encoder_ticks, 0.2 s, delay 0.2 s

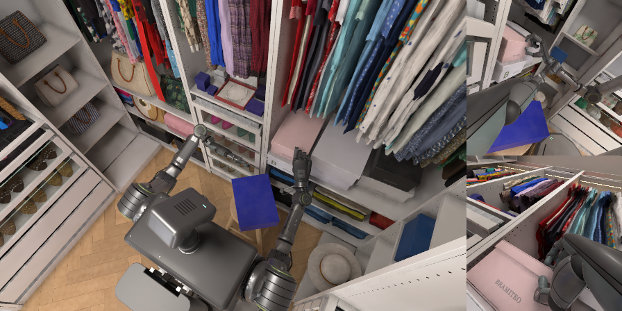R joints 16 -3 83 -61 26 59, 754 -80 879, 87 40 -28, 20 21 96, 12, tips 21 34 128, 21 76 130, 7 52 79, -11 48 71, -25 48 64. L joints 21 23 88 92 -106 1, 487 197 842, -74 -50 -45, -59 80 10, 35, tips 66 -123 88, 32 -171 115, 6 -182 121, -21 -172 116, -47 -144 105. Torso joints 699. Camera -23 -242 2107, 42 31 -86, 52 -85 -5
2235,2018,2995,1349,2342,2722,12,21,34,128,21,76,130,7,52,79,-11,48,71,-25,48,64,2292,2307,3046,3094,846,2056,35,66,-123,88,32,-171,115,6,-182,121,-21,-172,116,-47,-144,105,699

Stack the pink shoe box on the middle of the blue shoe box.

2198,2007,3048,1295,2346,2769,0,21,42,125,23,67,126,7,53,75,-12,50,67,-25,49,61,2292,2307,3047,3095,846,2057,35,66,-123,88,32,-171,115,5,-182,121,-21,-172,116,-48,-146,101,699
